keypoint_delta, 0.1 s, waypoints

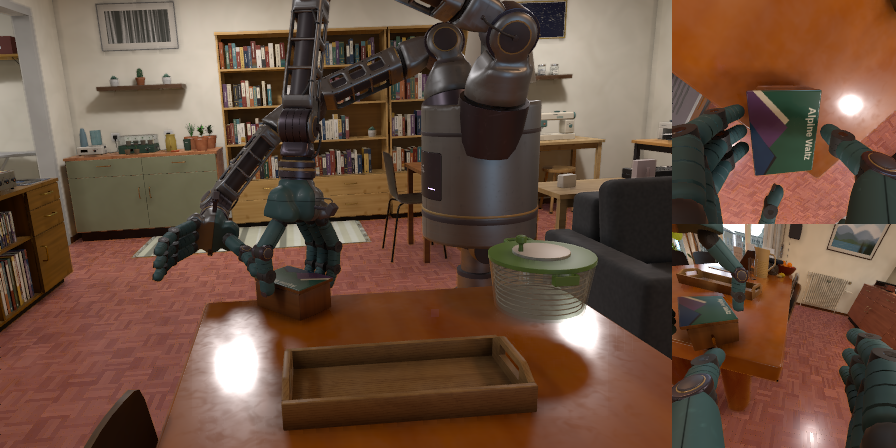R -339 387 1232, 13 27 -95, -96 -20 -19, 202, tips 0 -119 232, 37 117 234, 0 117 235, -37 117 234. L -115 396 1128, -8 99 -10, -67 -13 -73, 129, tips 0 79 232, 37 -78 234, 0 -78 234, -37 -78 234. Camera 466, -1 23 97, 100 4 0

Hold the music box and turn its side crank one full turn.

R500500500501499501501499500t500499500i500500500m500500500r500500500 L502513499495498499501501505t500502500i500499500m500499500r500499500
